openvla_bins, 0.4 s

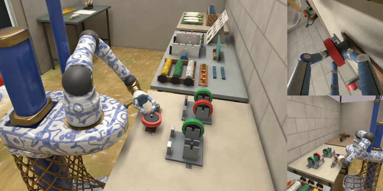R 23 91 1072, 39 68 -62, 74 17 65, 31, tips 0 -24 146, 21 14 146, -20 9 145. Base. Camera 1505, 1 -84 -54

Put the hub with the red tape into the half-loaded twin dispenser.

127 116 125 101 135 119 21 128 128 128 126 125 126 126 132 129 128 128 128
